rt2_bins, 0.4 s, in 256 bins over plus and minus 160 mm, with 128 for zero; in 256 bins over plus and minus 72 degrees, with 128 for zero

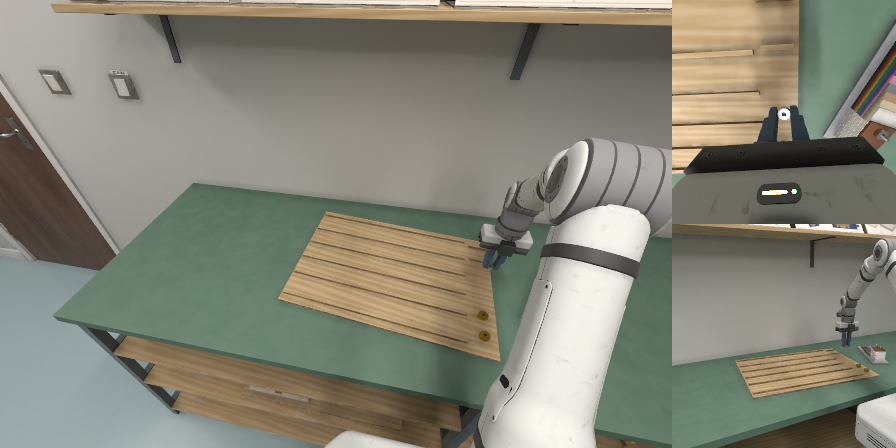R 623 -152 89, 0 0 -100, -7 -100 -1, 17. Base. Camera 7 167 698, 75 15 -65, 19 -98 0

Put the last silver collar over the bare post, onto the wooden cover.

0 82 76 145 127 128 103 237 128 128 128
